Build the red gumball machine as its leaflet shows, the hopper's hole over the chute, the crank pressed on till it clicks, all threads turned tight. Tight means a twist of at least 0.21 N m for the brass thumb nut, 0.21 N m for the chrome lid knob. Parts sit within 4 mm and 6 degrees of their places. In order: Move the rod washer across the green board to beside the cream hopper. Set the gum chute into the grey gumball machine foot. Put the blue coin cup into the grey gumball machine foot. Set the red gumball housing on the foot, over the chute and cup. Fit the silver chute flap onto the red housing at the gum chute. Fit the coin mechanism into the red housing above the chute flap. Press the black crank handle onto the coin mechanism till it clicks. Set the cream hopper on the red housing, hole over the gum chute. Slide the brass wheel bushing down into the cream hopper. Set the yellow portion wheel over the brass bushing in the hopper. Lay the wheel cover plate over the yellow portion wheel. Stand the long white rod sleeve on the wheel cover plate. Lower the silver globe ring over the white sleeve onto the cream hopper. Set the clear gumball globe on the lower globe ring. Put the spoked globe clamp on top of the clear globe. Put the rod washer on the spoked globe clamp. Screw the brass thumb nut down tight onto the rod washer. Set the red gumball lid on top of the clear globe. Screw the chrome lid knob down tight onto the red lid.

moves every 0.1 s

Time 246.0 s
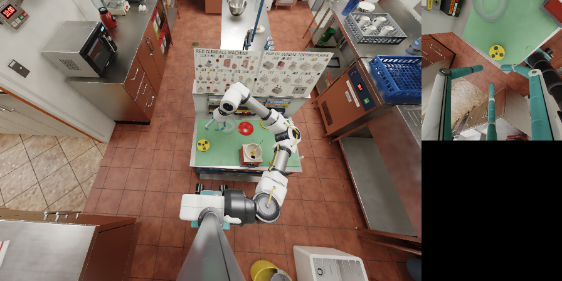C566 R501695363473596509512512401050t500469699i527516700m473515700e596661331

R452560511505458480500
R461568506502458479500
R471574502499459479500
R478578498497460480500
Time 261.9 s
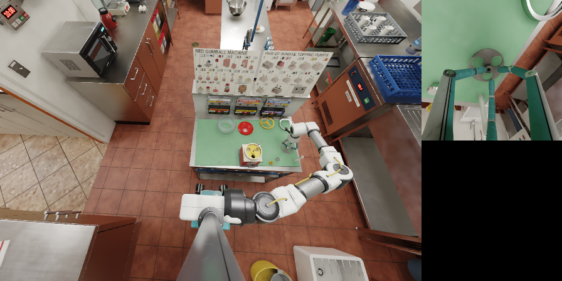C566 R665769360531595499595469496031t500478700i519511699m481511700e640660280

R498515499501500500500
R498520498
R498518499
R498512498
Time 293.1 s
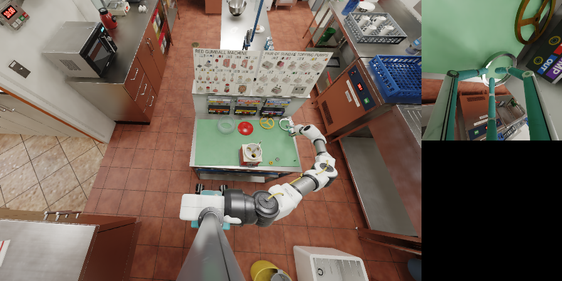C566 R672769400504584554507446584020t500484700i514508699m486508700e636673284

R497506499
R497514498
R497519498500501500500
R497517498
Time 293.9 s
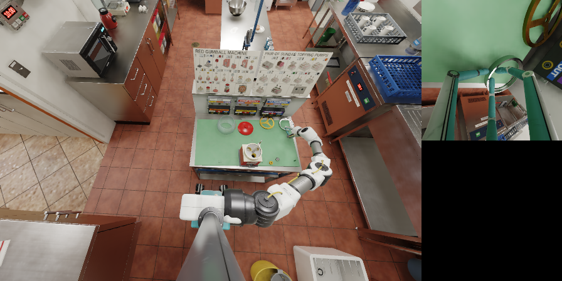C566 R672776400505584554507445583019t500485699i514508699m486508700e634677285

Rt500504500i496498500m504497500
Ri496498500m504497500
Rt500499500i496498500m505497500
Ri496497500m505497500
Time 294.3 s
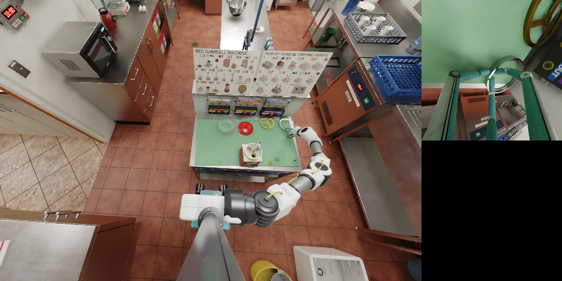C566 R672776400505584554507446584011t500488699i510506700m490506700e634678285

Ri496497500m505497500
Ri496497500m505497500
Rt500499501i495497500m505496500
Ri495496499
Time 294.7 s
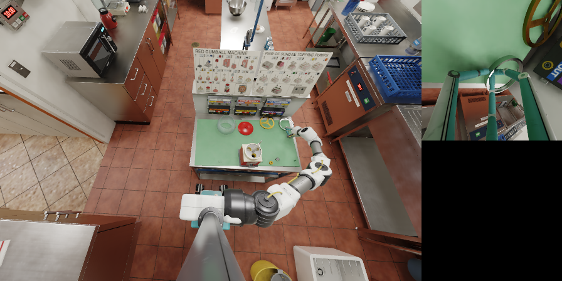C566 R672776400505584554507445583006t500486699i506504700m495504701e634678286

Rt500506498i491494495m510493495
hold
Rt500508497i490494495m510493495
Rt500507498
hold
Ri490493496
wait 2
R498491498
R498483498
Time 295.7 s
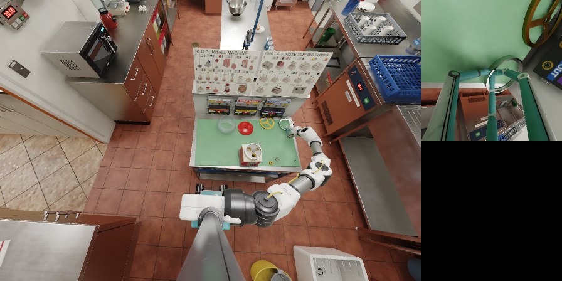C566 R672776400505584554507446584003t500488699i505504700m497503699e634677285

R498476496
R497475494
R497478488
R497480484
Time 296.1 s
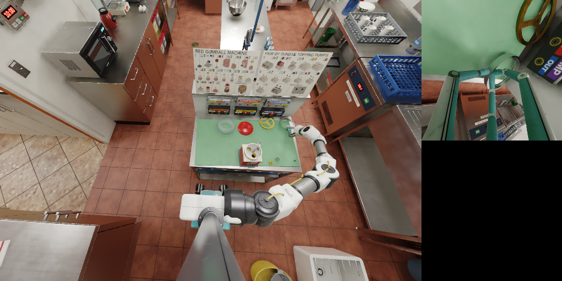C566 R671769398505584554507446584003t500488699i506504700m497503700e637672282

R497477481
R497472481
R497476486
R497484491
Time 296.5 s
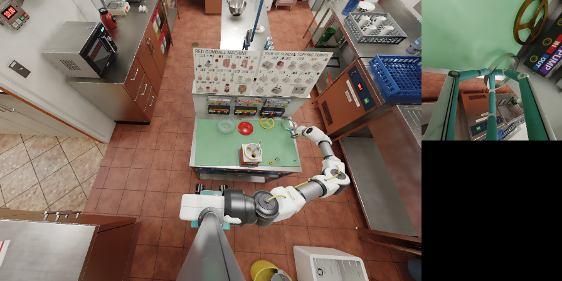C566 R671762393505584554507445584003t500488699i506504700m497503700e641666275

hold
hold
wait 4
R498497499
hold
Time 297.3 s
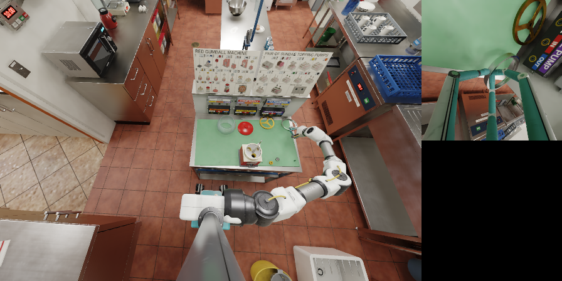C566 R671761393505584554507446584003t500488699i506504700m497503700e641666274

hold
R486476491500492500500
R475455484500484499500
R466437477500478499500
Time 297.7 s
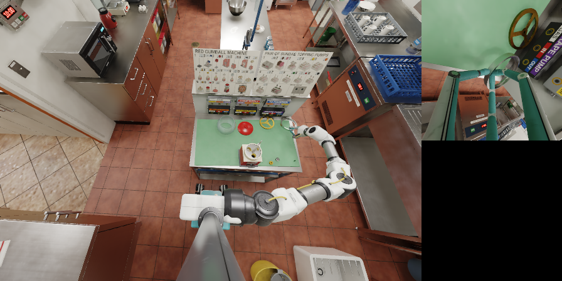C566 R666754390500584554499446584003t500488699i506504700m497503700e642663270

R463432474499476499500
R462432475499475499500
R461432476499474499500
R461432476499474499500
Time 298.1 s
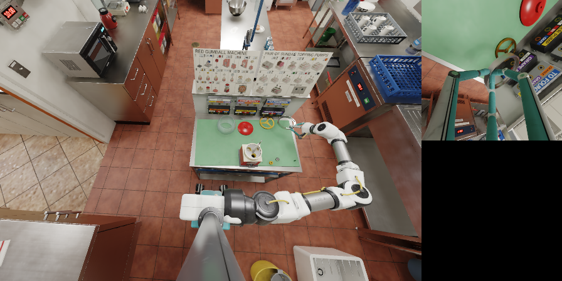C566 R654733383487585552475447581003t500488699i506503700m497503700e645656259

R461432476499474499500
R460433476499474499500
R460434476499474500500
R459434475499475500500
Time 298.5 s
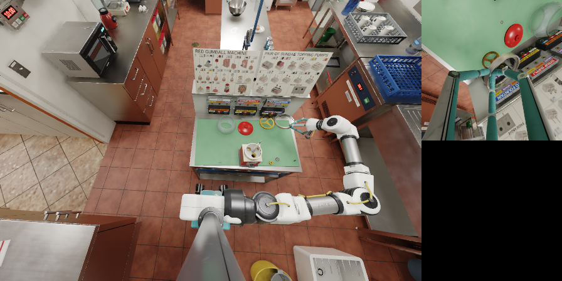C566 R641712375475585546453448571003t500488699i506503700m497503700e646652253

R458435474499475500500
R455436474499476500500
R453439473498476500500
R450443471498476500500
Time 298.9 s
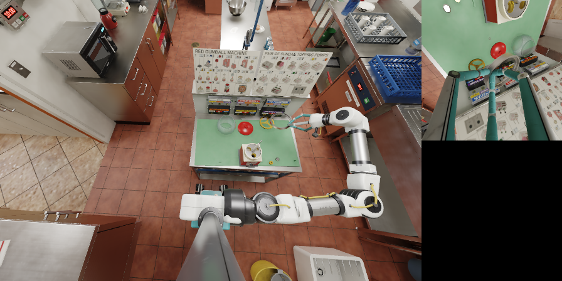C566 R629694367465586538438449559003t500488699i506503700m497503700e646650252

R447449468498475500500
R445456464498473501500
R443463459498470501500
R443471455498467501500
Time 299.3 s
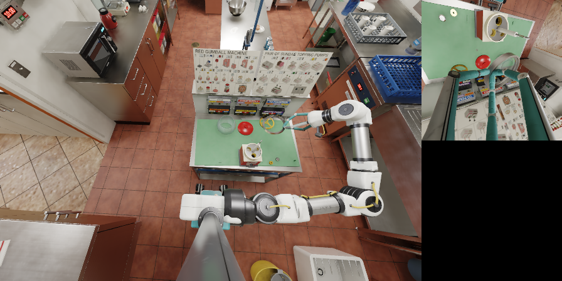C566 R609678354455587523421450536003t500488699i506503700m497503700e646648254

R444477454498466501500
R450486458498469501500
R459496465499475501500
R471513475499482501500
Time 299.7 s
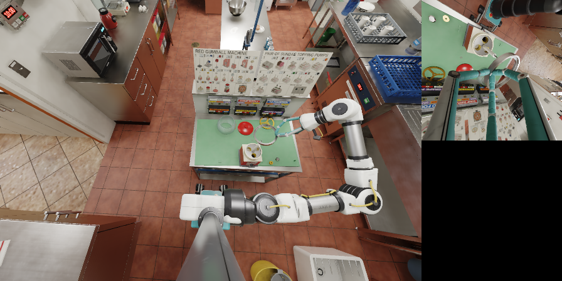C566 R593675340451587506414450509003t500488699i506503700m497503700e646648256

R481529483499488501500
R490548490
R495563495
R498573498
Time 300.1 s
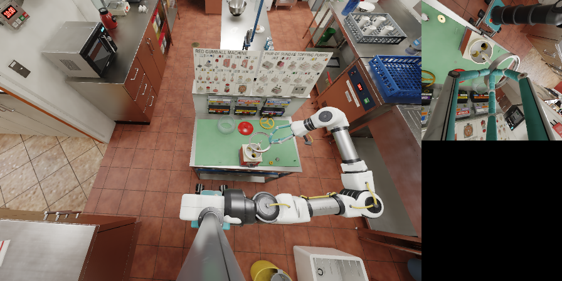C566 R590691337450586501414450503003t500488699i506503700m497503700e646649252

R499576498
R499573498
R499566498
R499555498
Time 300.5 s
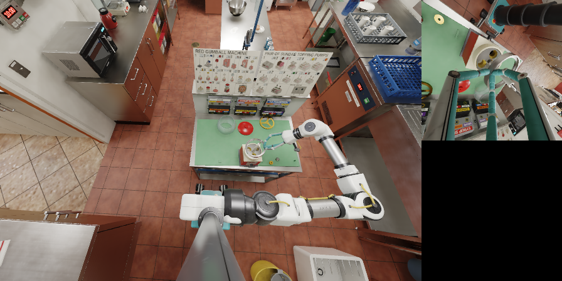C566 R590712337449586501414449503003t500488699i506503700m497503700e646651249

R499543499
R499527499
hold
hold
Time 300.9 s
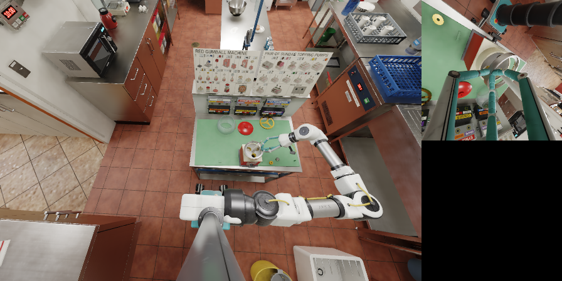C566 R590723337450586501414450503003t500488699i506503700m497503700e646652249

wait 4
R499499499
hold
hold
R499503500502500500500
R500506501504500500500
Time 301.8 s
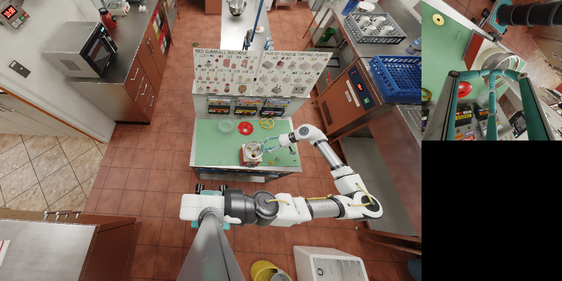C566 R590724337450586502414450503003t500488699i506503700m497503700e646652249

R501509501
R501509500
R501509500
R501508500
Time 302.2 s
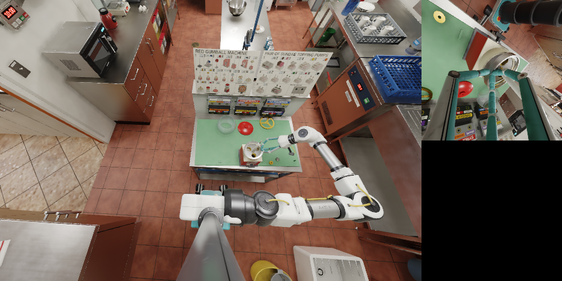C566 R591727338450586504414450501003t500488699i506503700m497503700e646652248

R502507499
R503506499
R503507499
R503508499
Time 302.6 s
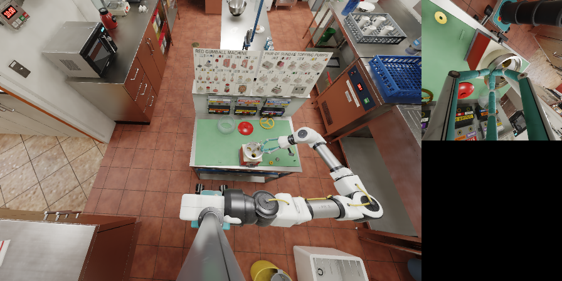C566 R592730338450586504414449501003t500488699i505503700m497503700e646652248

R502508499
R501508499
R500507499
R499506499
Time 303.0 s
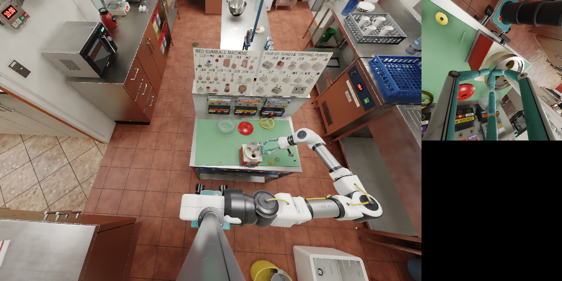C566 R593733338449586504414449501003t500488699i505503700m497503700e647652249

R498504499
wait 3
R499498499
hold
hold
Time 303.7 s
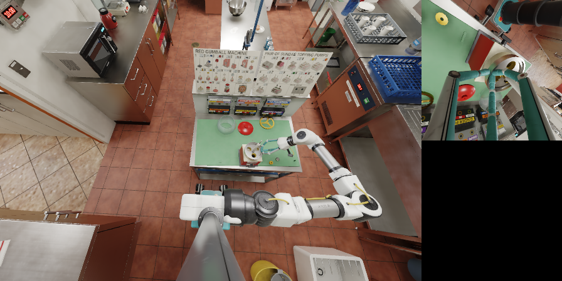C566 R593734338450586504414449501002t500488699i505504700m497503700e646652249

hold
R499499499i491494496m508494496
Rt500502500i497498498m502498498
Rt500498500i505502499m493503499
Rt500496501i509504500m489505500
Rt500495501m489504501
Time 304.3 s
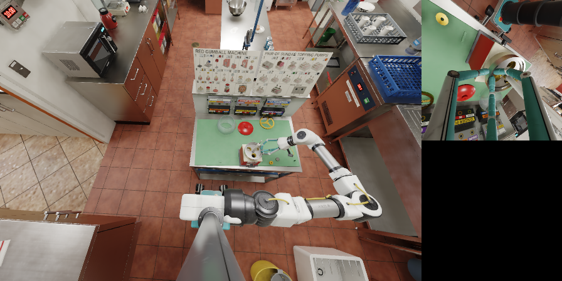C566 R593734338450586504414450501015t500485699i512506699m489507699e646652249

Rt500497501i505503501
R499493499t500499500m498501500
R500479499
R503469502501500501500m501500500
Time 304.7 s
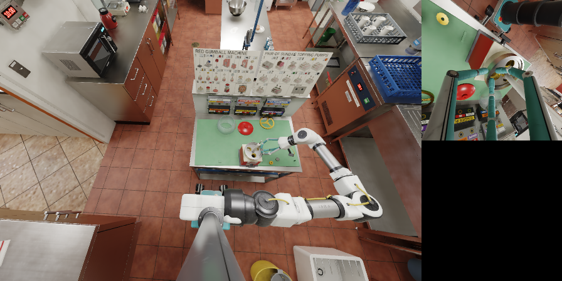C566 R593731338450586504414449501021t500483700i514508700m485508700e646652248

R508468507503500503500
R516477517507501506500
R528490532511502511500
R536502546515502513500t500496500i504502500m496502500
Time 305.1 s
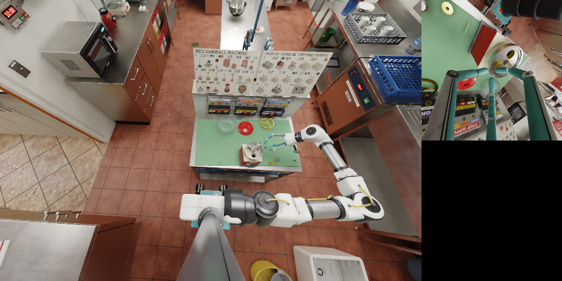C566 R599724345443581511418443498021t500483699i515508700m486508700e647651248

R539512556518501513500t500490500i508505500m491505500
R534519562518499510500t500486500i512507500m487507500
R523526565517496504500t500484500i514508500m486508500
R506530565514492497500t500484500i515509500m485509500
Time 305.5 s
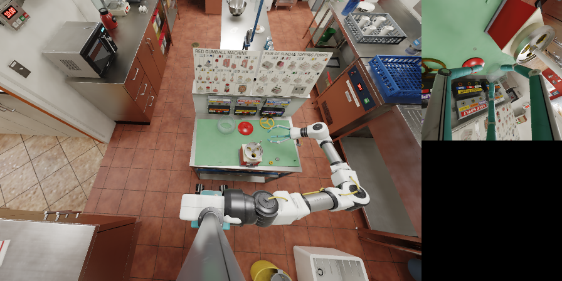C566 R609730366434571524425436485056t500465700i529517700m470517700e645658259

R484529563511490489500t500483500i515509500m485509500
R463524558507489484500t500483500i515509500m485509500e482518560
R444515550503490480500t500483500i515509500m485509500e481508559
R433506542500491478500t500484500i515509500m485509500e479500558
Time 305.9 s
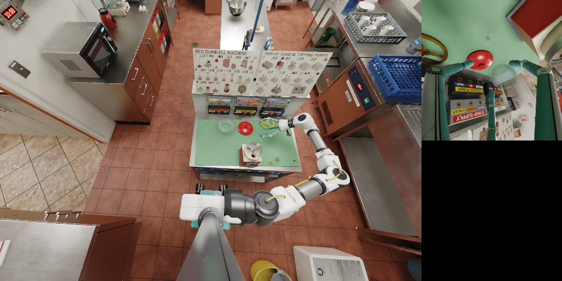C566 R598739384443580522418450471102t500442700i549529700m451529700e640665277

R425499535498492477500t500484500i515508500m485508500e477493556
R423494530497493478500t500484499i515508499m485508499
R421491526496494478500t500484500i515508499m485508499
R421490523495494479500t500483500i515509499m485509499
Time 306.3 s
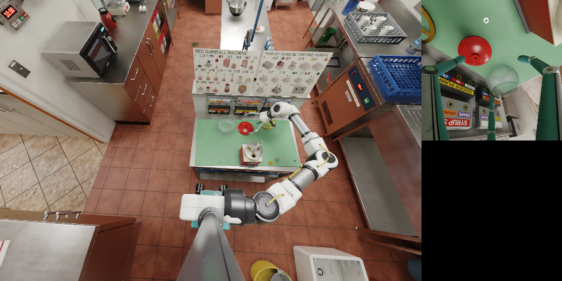C566 R576739393463592514411469465147t500420700i569540700m431540699e632662296

R420489522495494479500t500483500i515509500m485509500
R420489521494494479500t500487500i512507500m488507500
R419489521494494479500
R424491519494495480500
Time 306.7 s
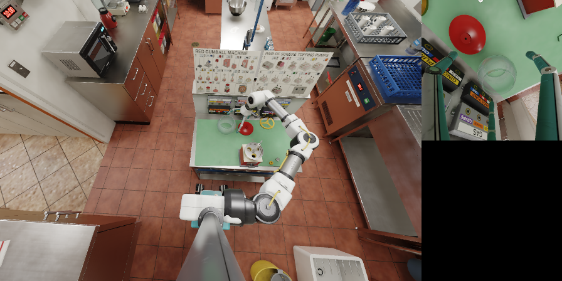C566 R552736400484599506409487461175t500404700i583548699m416548699e614657318

R435495516495496483500
R449503512496497487500
R464514508497498491500
R476520505498498494500
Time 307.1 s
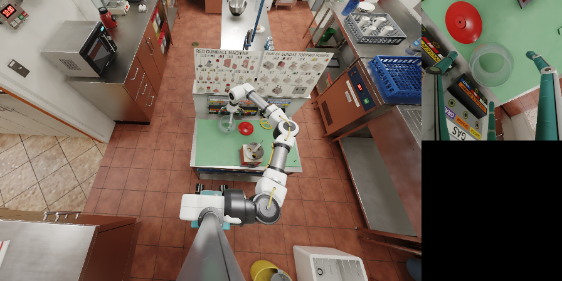C566 R538738404498600500409499458175t500404700i583548699m416548699e595655332

R487517502
hold
R497502499
hold
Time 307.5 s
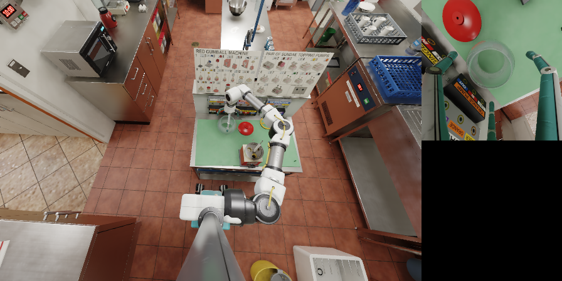C566 R536742404500600500410500457175t500404700i583548699m416548699e590656334

hold
hold
hold
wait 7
R500505500
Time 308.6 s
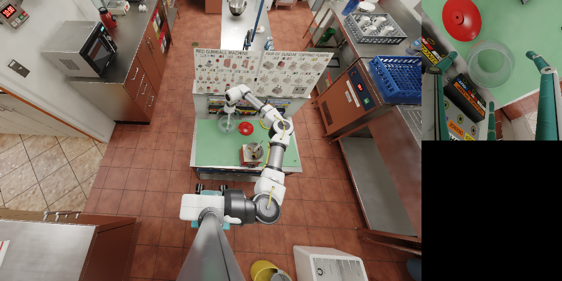C566 R535742404500600500410500457175t500404700i583548699m416548699e589656334

R501513502501501500500
R502526502
R501536501
R500543500e492521501
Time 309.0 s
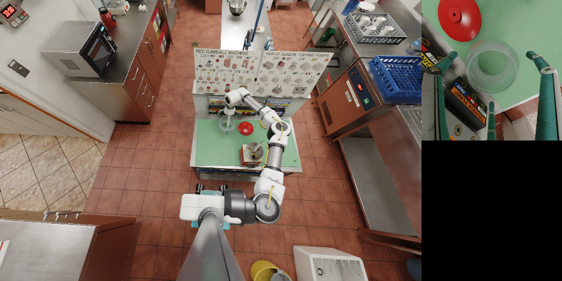C566 R536751405500600500409500458175t500404700i583548699m416548699e588660334

R499545499e492522500
R499538499e492520500
R499529498e494516500
R499516499
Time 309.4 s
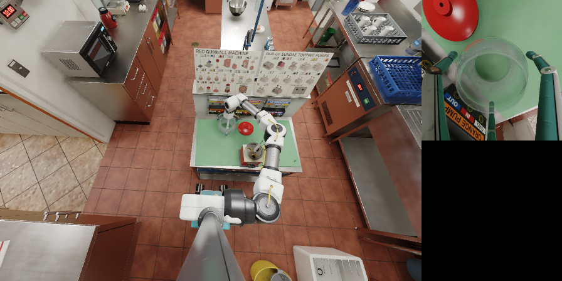C566 R536763405500600500409500458175t500404700i583548699m416548699e586666334

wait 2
Rt500503500i497499500m503499500
Rt500505500i495497500m505497500
hold
Rt500504500i496497500m504497500
Rt500505500i496498500m504498500
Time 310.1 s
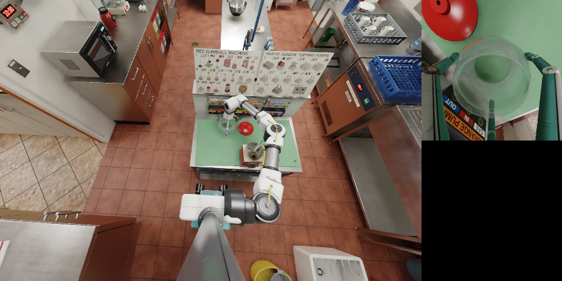C566 R536764405500600501409500458166t500410699i577545699m423544699e586667334

Ri499500500m504498500
Rt500503501i495497502m504498502
Rt500509503i486491504m513492504
Rt500517504i477486505m522487505
Rt500519504i475485505m525486505
hold
Rm524486504
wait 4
R499499498
hold
hold
R500485498
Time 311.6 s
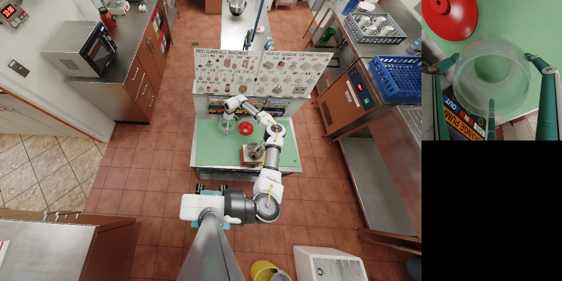C566 R536764405500600501409500458162t500412700i576544700m425543700e586667334

R503470496
R510451492501501500500
R518439485502502500500
R525432479503503500500
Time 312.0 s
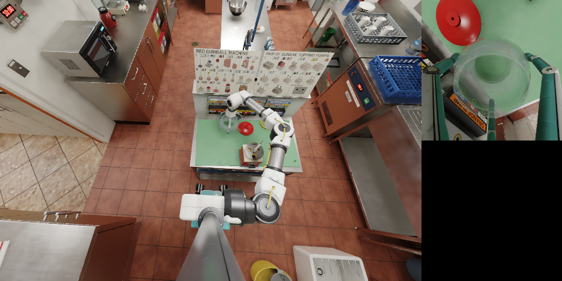C566 R539752403500600502409501459162t500412700i576544700m425543700e592660332

R530429476503503500500
R532429474503503499500
R532428474503503499500
R531428473
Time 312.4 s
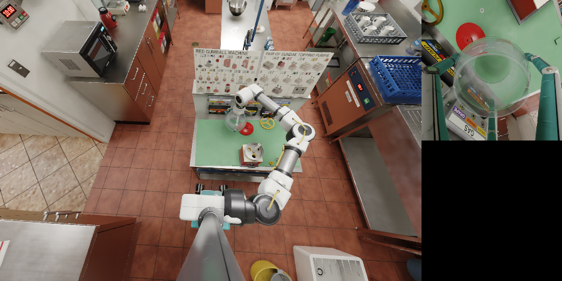C566 R550727395501600507407503462162t500412700i576544700m425543700e607649325

R530428472502502499500
R530428471e531470470
R529428470502500499500e528471470
R527428468e526472469
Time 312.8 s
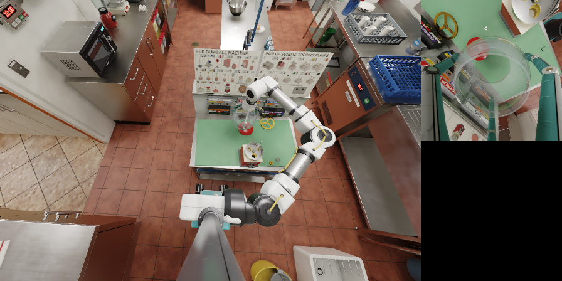C566 R560704386501600509407505463162t500412700i576544700m425543700e617639315

R525430465500498499500i476484504m523487504e523475470
R524432461499498499500e522478469
R523436455499496499500e522481467
R522443447498495499500e523485464
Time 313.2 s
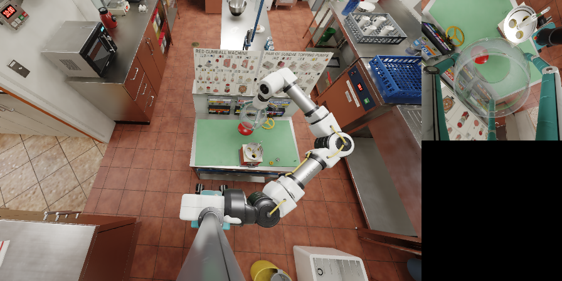C566 R569683374502600510408505461162t500412700i576544700m425543700e625631305

R521450440497495500500e524491462
R519460433495494500500e525495459
R517469429494494500500
R514478431494494500500
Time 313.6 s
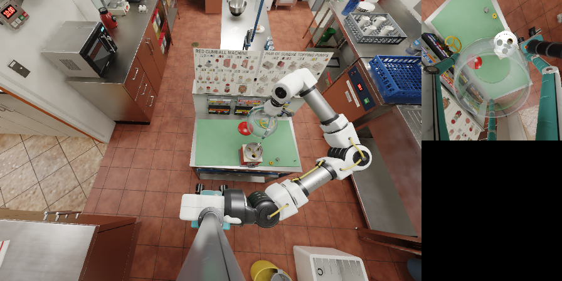C566 R575671353501600506411504455162t500412700i576544700m425544700e632628292

R511486438495494500500
R508501452495495500500
R505518465
R502539480
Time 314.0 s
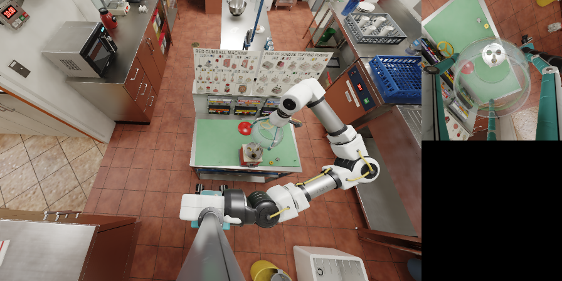C566 R578672338501600502413502450162t500412700i576544700m425544700e638631283

R500556490
R499568495
R499574497e510525482
R499574498e508522484
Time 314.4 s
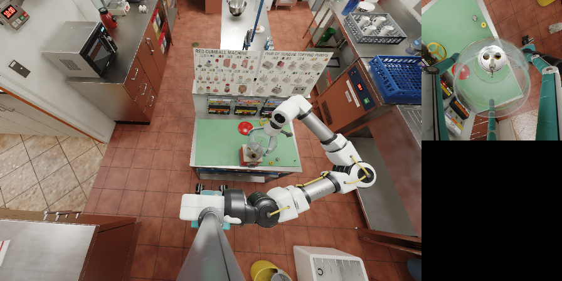C566 R578694336501600501413501450162t500412700i576544700m425543700e641639278

R499570498
R498559498t501519504m522486504
R498546499
R498528499
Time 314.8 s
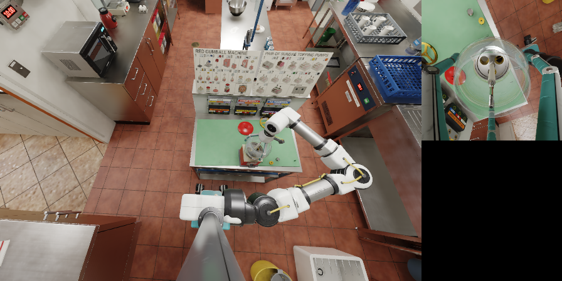C566 R578712336501600500413501450162t500412700i576544700m425543700e642644276

hold
hold
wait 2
R499498499
R499500500500500501500
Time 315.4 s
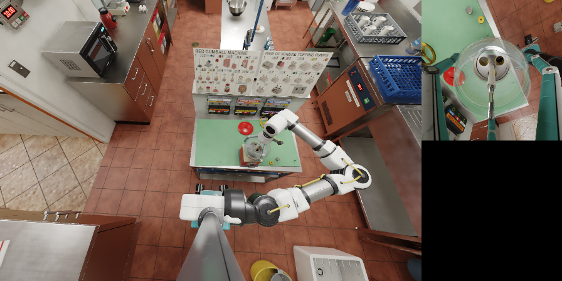C566 R578716336501600501413501450162t500412700i576544700m425543700e642645276

R499501500
R498503501
R498504500
R498505500
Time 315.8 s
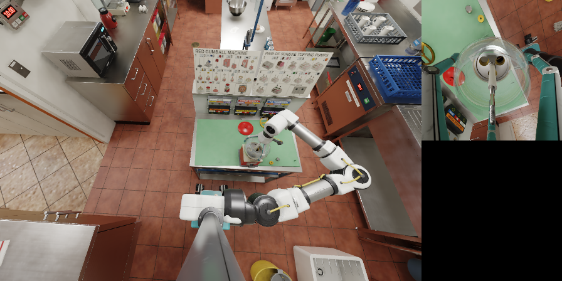C566 R578717337500600500413500450162t500412700i576544700m425543700e642646276

R498505499
R498505499
R498504499
R498502499
